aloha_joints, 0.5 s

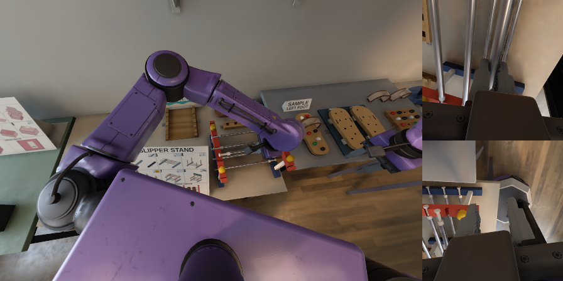R joints 98 92 93 125 -41 -123 128, 379 -379 322, 0 0 -100, -78 -62 0, 40. L joints 101 -4 73 95 -63 -93 63, 392 -102 214, 20 9 -98, -87 -44 -22, 13. Torso joints 836. Base. Head 17 63. Camera 110 19 751, 43 13 -89, 30 -96 0
[1.770, -0.066, 1.270, 1.664, -1.099, -1.625, 1.099, 0.14, 1.704, 1.614, 1.628, 2.189, -0.724, -2.141, 2.226, 0.43, 0.836, 0.000, 0.000, 0.000, 0.300, 1.100]

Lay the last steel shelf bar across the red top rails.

[1.709, -0.061, 1.206, 1.700, -1.196, -1.562, 1.128, 0.00, 1.703, 1.613, 1.627, 2.188, -0.727, -2.139, 2.225, 0.43, 0.836, 0.000, 0.000, 0.000, 0.297, 1.099]
